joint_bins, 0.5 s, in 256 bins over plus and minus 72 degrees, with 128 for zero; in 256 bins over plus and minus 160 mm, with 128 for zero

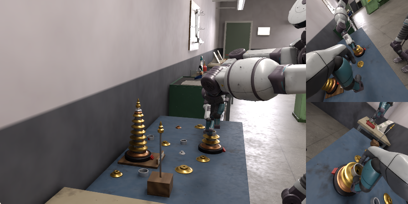R joints 109 45 -114 115 96 -31 -31, 548 -28 90, 0 3 -100, 1 100 3, 27, tips 25 26 133, 25 90 135, 9 56 78. L joints 110 83 -96 122 117 -58 -56, 506 310 243, 0 -3 -100, -11 99 -3, 30, tips 24 -23 134, 24 -93 136, 9 -55 93. Torso joints 480. Base. Camera 452 1531 603, 26 -94 -21, -96 -27 1

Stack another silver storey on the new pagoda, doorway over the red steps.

128 128 128 128 128 128 128 56 128 123 130 128 133 129 128 128 128 127 124 125 124 127 132 127 54 128 124 127 129 132 127 128 128 127 128 128 128 128
